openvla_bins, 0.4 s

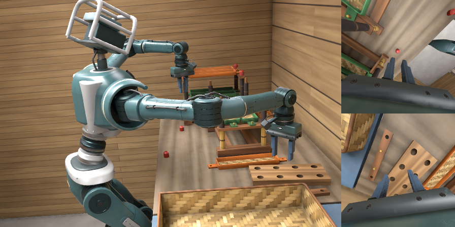R 392 143 1238, 7 95 32, -70 -18 69, 50. L 64 -117 1765, 8 95 32, -90 20 -39, 18. Base. Camera 1478, -8 -95 -31

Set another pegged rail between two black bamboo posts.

155 162 96 136 222 159 115 128 128 128 128 128 128 42 128 128 128
